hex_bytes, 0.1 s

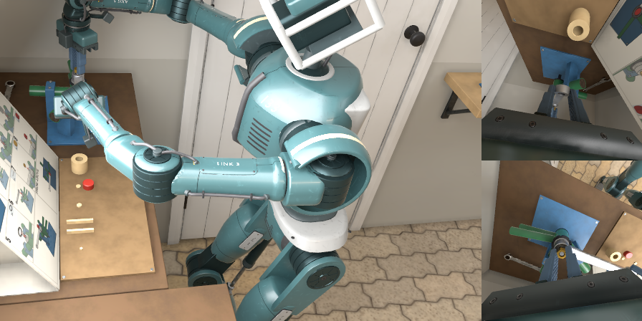R -296 872 1327, 0 100 1, 75 1 -66, 16. L -257 893 1159, -16 70 69, -97 1 -23, 27. Base. Camera 1040, 10 64 76, 99 -16 0

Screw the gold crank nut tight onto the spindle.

8008008007FF7FE80AC17800800800800800800C93800800800
